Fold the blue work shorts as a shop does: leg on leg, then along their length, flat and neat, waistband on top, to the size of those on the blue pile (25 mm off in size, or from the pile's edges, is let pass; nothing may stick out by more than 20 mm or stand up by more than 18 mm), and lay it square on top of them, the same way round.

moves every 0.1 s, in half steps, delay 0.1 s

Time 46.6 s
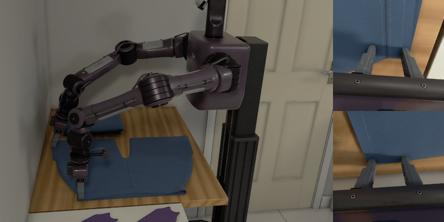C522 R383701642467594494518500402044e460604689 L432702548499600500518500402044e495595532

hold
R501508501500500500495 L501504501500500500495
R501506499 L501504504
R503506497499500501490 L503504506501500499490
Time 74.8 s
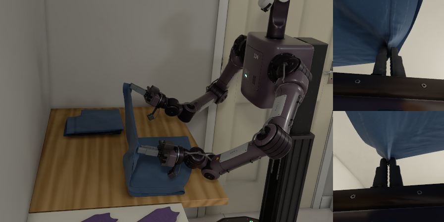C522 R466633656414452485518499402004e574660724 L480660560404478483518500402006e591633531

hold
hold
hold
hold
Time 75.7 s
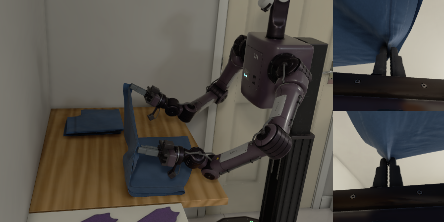C522 R467633656413453485518499402004e575660725 L481660560404479483518500402006e591632531

R537526507502498496500e516498520 L520504504502500493500
R538530508502498493500 L521506505502500493500
R539530510502498493500 L522508506502500493500e504492493
R541530509502498493500 L524508505502500493500
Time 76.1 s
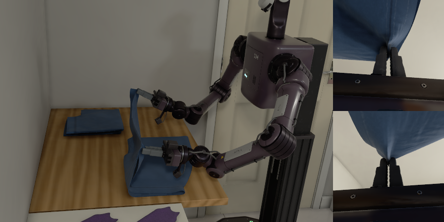C522 R475640658412457483519500402004e580660729 L485661561403484483518500402006e594631529

R544532509502498493500 L524508505502500493500
R546532509500498492500 L522510506502500493500
R545532510502500490500 L524510505500500492500
R542530510503500486500 L524512505502500490500
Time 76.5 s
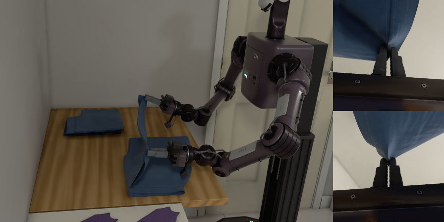C522 R484647659409462481521500402004e587659734 L489664562402489483518500402006e596630527

R541530509505498482500 L524514505502500490500
R541528509506498478500 L524514505502500490500
R539526507505498476500 L522514506502500490500
R538526508505498476500 L522514506503500492500
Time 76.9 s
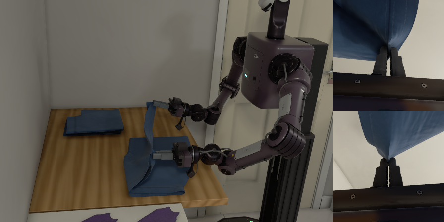C522 R494655661405478479522500402004e595655741 L495668563402498483517500402006e600628525

R536526510507498475500 L524514505503498492500
R538526508507498475500 L524516505502498490500
R538526508505498476500e510484523 L521516505502500490500
R538528508506498478500e509484522 L521516505500500492500
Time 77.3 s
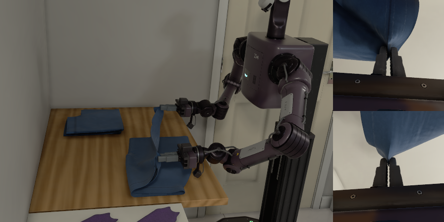C522 R502661662403498476524500403004e599651747 L500671564402506482518500402006e602628524

R538532508506498480500e514484517 L523516504500500492500
R541534509503498489500e515488513 L524516505503500489500
R541536509 L524518505505500487500
R539540510500498500500 L524518505502500487500
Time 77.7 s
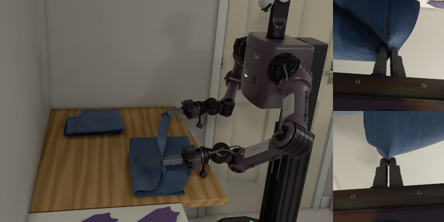C522 R511668664404510475525500403004e602649750 L504675565403514482518500402006e605626523

R536542510 L522518506502500487500
R534540510500498500500 L521518505502500490500e502490496
R534540507 L520516504502500490500
R529536508500498500500 L517512503502500490500
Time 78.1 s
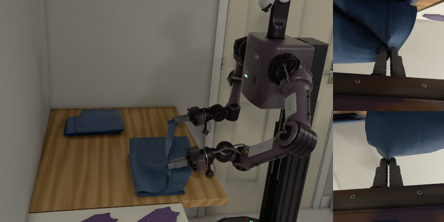C522 R518677665404510473527500404004e606647751 L509680566404523483518500402006e606624522

R525530507 L514512503502500493500
R515518505 L508506500
hold
hold
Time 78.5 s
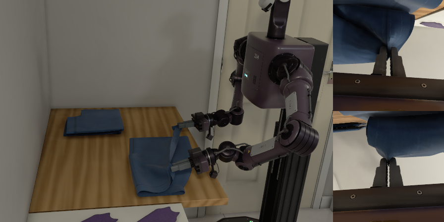C522 R522683666404510472528500404004e608647751 L511682566405527483517500402006e607624521

hold
L503498500
hold
R504502502500500503500 L504500502500498497500
R507506504500500506500 L506502500
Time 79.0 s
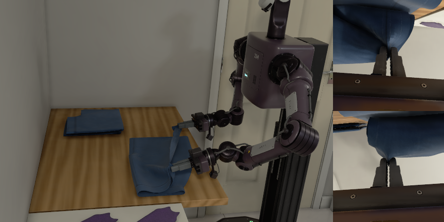C522 R522683666404510473528500404004e608647751 L511682566405527483517500402006e607624521

R508512506497502508500 L507504502502500496500
R510514505497502511500 L510508502502500496500
R511514506497502511500 L511508500500500494500
R512516508497502511500 L513510502502498493500
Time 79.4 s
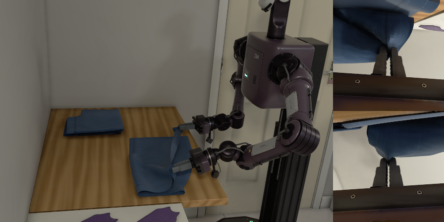C522 R524685667404504473527500404004e609649749 L513683566406530483518500402006e607624521

R512516508497502511500 L511510500502498493500
R511516506497502511500 L511510503502500493500
R510516507498504513500 L510508502500500494500
R510514507498502513500 L511508500500498494500
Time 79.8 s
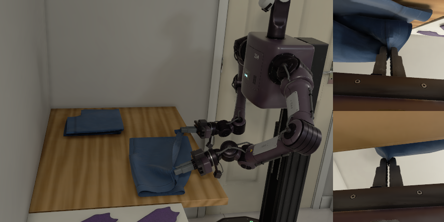C522 R526689667404495474526500404004e611652745 L515686567408535483518500402006e608623521

R510512507498502510500 L511508500502498496500
R508510506498502507500 L508506500502500496500
R507506504498502504500
hold
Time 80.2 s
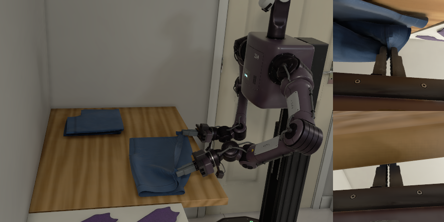C522 R528692668404487475525500403004e613654740 L517688567410539484518500402006e609622520

L500498500500498500500
hold
R501500504500500500532 L500498500500498500529
hold
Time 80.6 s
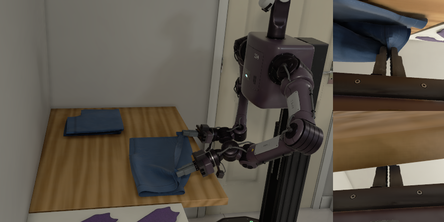C522 R528692668404486475525500403004e613654740 L517688567410540484518500402006e609622520

hold
hold
hold
L501498501
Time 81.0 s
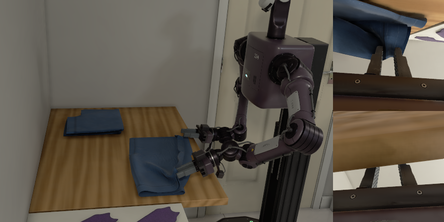C522 R528692668404486475525500403036e613654741 L517688567410540483519500402026e609622520

hold
R510498505 L513496505
R524498508501502499500 L525494507500500497500
R534500510502502496500 L534492507
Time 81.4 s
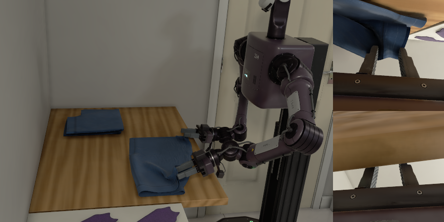C522 R529692669404487475525500403036e613654741 L518688567410540483519500402035e609622520

R539500510502500496500e529486508 L536490510500500497500
R539498510502500496500e532484511 L539488510500500494500
R541498509502500493500 L539486510502500490500
R539494510502500490500 L538482508503500489500
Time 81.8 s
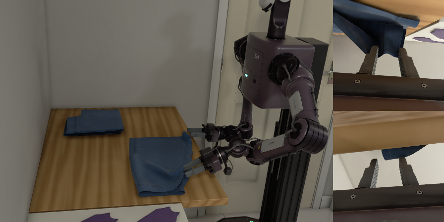C522 R538692671403491476524501403036e620650744 L527685569412544483519500402035e614620519

R538490508502500490500 L535480508503500489500
R535488508502500490500 L532478508500500489500
R531486507502500490500 L529476508502500490500
R524486505503500492500 L524478505503500492500
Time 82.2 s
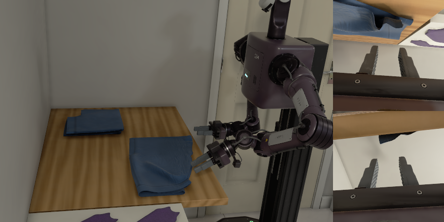C522 R545690672403498476524500403036e622646747 L533682570415551484519500402035e618615517

R520486504503500494500 L518480505502500493500
R513490502e511488506 L511486503
R506498503
hold
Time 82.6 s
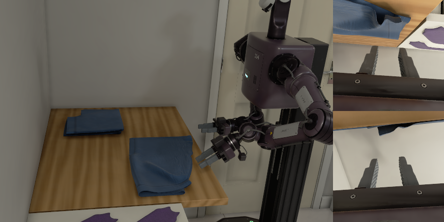C522 R549688673403503475525501403036e624643750 L537678571418555484519500402035e621611516

hold
R496490498502500490496 L501500501500500497497
R490484498503500483492 L501500501500500494492
R487484498505500476500 L500500500502500493500
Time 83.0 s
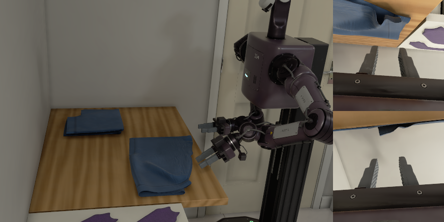C522 R548686672403508476524500403036e623641752 L537678571419557484519500402035e621610516

R483484497505502473486 L497500500502502493486
R482486495508502471500 L496502498502502493500
R482490495508500468494 L496504498502500493489
R480494494507500466500 L494504497503500492500
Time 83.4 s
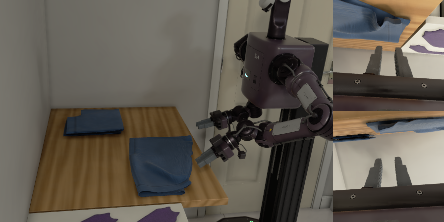C522 R545684672406526477523500403022e622639755 L536678570422561486518500402021e623607515

R479498495508500468500 L493504496502502490500
R487498498506500480500e477510499
Re470508503 L501498499
R503500503499500499494e467504503 L503498500500500500494
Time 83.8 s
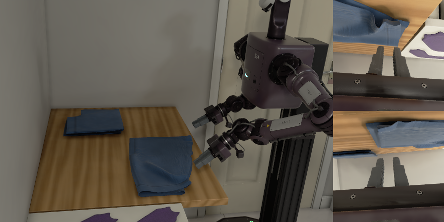C522 R540683670414547479524500403016e616640756 L535680569425565487517500402016e625603515

R496502501502502490500e483508497 L499500501501500499500
R483506497507502475500 L492506500502500493497
R475512493507504469500 L486516494502500490500
R469520493507504469491 L481526491502500487495
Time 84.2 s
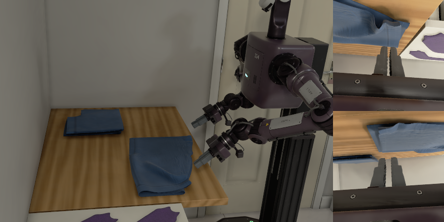C522 R539684670419555481522500403009e614642755 L534680569427567487517500402004e624602514

R472528496507506472500 L479536489503500486500
R480532499507506475500 L482542492502500487500
R490534498504504480500 L489546497502500490500
R496536501503502489500 L494548497502500493500
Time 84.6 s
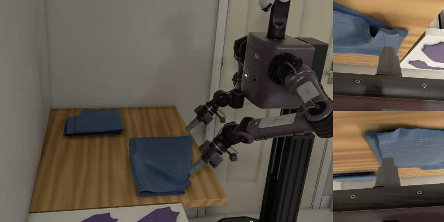C522 R532691669433573488518500402000e610650747 L528689567434574488518500402000e618606515

R499536501500500494500 L499548499500500494500e477518502
R501534501 L500544500502500496500e476514503
R501524501500500497500 L499530501
hold
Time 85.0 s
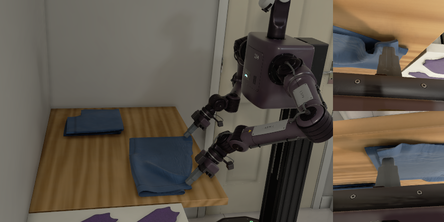C522 R532698669436576488518500402000e609650748 L528698566437577489518500402000e614609516

R503500500 L503502500
hold
hold
hold
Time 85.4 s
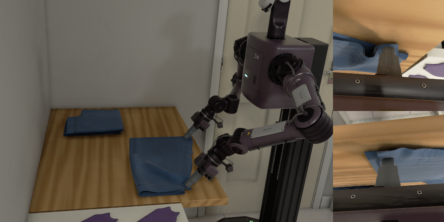C522 R532699669437577488518500402000e609650747 L527700566437577489518500402000e614610516

hold
R500500500 L501500501
R500502500 L500500500
R499502501 L499502501
R499502501
R499502501 L500502500
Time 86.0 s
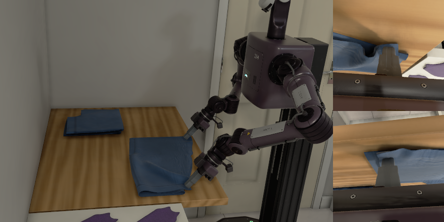C522 R531700669437577488518500402000e609650747 L527700566437577489518500402000e613610516

R499500501 L500502497
R498500504 L497502494
R498502507 L497500491499500499500
R498500510 L498500489
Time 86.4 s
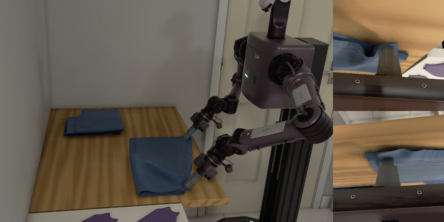C522 R531700669437577488518500402000e609650748 L527700566437577489518501402000e613610516

R498500510 L499500487
R500502508 L500500489
R500502508 L499500490
R498502510 L498498489
